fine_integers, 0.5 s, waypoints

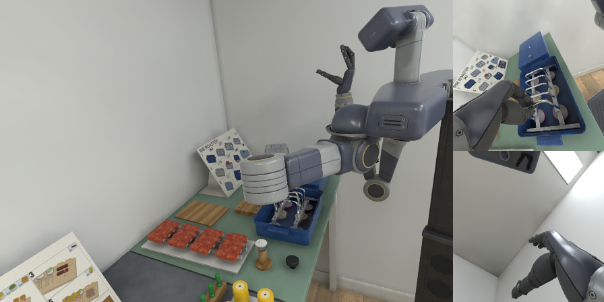R 333 -154 631, 66 14 74, -70 -27 67, 96, tips 15 -12 123, 21 106 124, 4 106 125, -13 107 122, -28 104 102. L 349 163 186, 0 0 -100, -61 79 -1, 0, tips 15 -44 124, 24 -53 125, 7 -52 125, -11 -43 56, -22 -42 51. Base. Camera -214 872 694, 73 -60 -33, -66 -74 -13
33324,-15368,63058,5796,6296,17963,9600,1496,-1206,12306,2111,10568,12423,395,10636,12531,-1254,10672,12161,-2814,10439,10221,34879,16272,18576,-10150,29712,-80,0,1548,-4435,12365,2374,-5252,12533,666,-5185,12491,-1056,-4264,5600,-2191,-4202,5119,0,0,0

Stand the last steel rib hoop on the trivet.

33412,-15400,63040,5820,6294,17963,9600,1492,-1200,12307,2112,10562,12425,393,10631,12533,-1256,10666,12164,-2815,10434,10224,34739,16400,17723,-10143,29761,-30,0,1625,-5151,12129,2273,-4875,12399,628,-4860,12349,-1031,-4266,5590,-2127,-4112,5186,-5,6,2
